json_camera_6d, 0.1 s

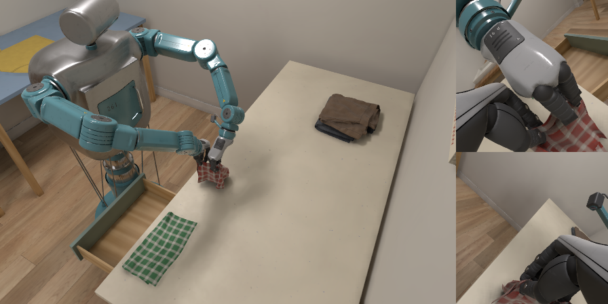R -104 34 1309, 1 70 72, 51 -62 60, 0, tips 14 36 124, 21 49 125, 5 49 126. L -47 62 1284, -2 72 70, 46 -61 64, 0, tips 15 -34 125, 22 -48 125, 8 -50 125. Base. Camera 1852, 0 -71 -71
{"right": {"position": [-0.104, 0.034, 1.309], "rotation": [-0.858, -0.364, 0.361, 0.513, -0.619, 0.595], "gripper": 0.000, "thumb": [0.014, 0.036, 0.124], "index": [0.021, 0.049, 0.125], "middle": [0.005, 0.049, 0.126]}, "left": {"position": [-0.047, 0.062, 1.284], "rotation": [-0.888, -0.331, 0.319, 0.460, -0.614, 0.641], "gripper": 0.000, "thumb": [0.015, -0.034, 0.125], "index": [0.022, -0.048, 0.125], "middle": [0.008, -0.050, 0.125]}, "base": [0.000, 0.000, 0.000]}

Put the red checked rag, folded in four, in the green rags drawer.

{"right": {"position": [-0.116, 0.021, 1.300], "rotation": [-0.858, -0.366, 0.360, 0.514, -0.619, 0.595], "gripper": 0.000, "thumb": [0.019, 0.068, 0.109], "index": [0.019, 0.030, 0.115], "middle": [0.005, 0.036, 0.119]}, "left": {"position": [-0.058, 0.048, 1.275], "rotation": [-0.884, -0.336, 0.325, 0.467, -0.611, 0.639], "gripper": 0.000, "thumb": [0.018, -0.067, 0.110], "index": [0.019, -0.027, 0.114], "middle": [0.005, -0.040, 0.120]}, "base": [0.000, 0.000, 0.000]}
